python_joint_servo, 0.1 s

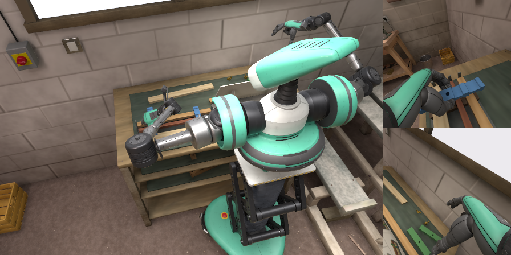R joints 57 62 -29 100 85 -68 5, 546 -270 351, 15 27 -95, 89 38 25, 96, tips 15 -12 123, 24 105 124, 6 106 125, -10 40 66, -21 39 60. L joints 101 101 -120 132 29 -82 142, 369 467 133, 43 0 -90, 1 -100 0, 23, tips 15 -28 124, 24 -66 125, 6 -66 125, -10 -43 56, -22 -42 51. Torso joints 334. Base. Camera -578 442 1141, 64 -12 -76, -23 -97 -4
right.servo_j([0.988, 1.090, -0.504, 1.742, 1.486, -1.181, 0.087])
right.gripper.move(0.096)
right.move_thumb(0.015, -0.012, 0.123)
right.move_index(0.024, 0.105, 0.124)
right.move_middle(0.006, 0.106, 0.125)
right.move_ring(-0.010, 0.040, 0.066)
right.move_little(-0.021, 0.039, 0.060)
left.servo_j([1.762, 1.764, -2.103, 2.307, 0.511, -1.432, 2.487])
left.gripper.move(0.023)
left.move_thumb(0.015, -0.028, 0.124)
left.move_index(0.024, -0.066, 0.125)
left.move_middle(0.006, -0.066, 0.125)
left.move_ring(-0.010, -0.043, 0.056)
left.move_little(-0.022, -0.042, 0.051)
torso.move(0.334)
base.move(0.000, 0.000, 0.000)

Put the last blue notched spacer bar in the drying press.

right.move_index(0.023, 0.106, 0.124)
left.servo_j([1.756, 1.762, -2.107, 2.305, 0.505, -1.427, 2.494])
left.gripper.move(0.009)
left.move_thumb(0.020, -0.060, 0.111)
left.move_index(0.022, -0.049, 0.119)
left.move_middle(0.005, -0.051, 0.119)
left.move_ring(-0.010, -0.044, 0.055)
left.move_little(-0.021, -0.042, 0.051)
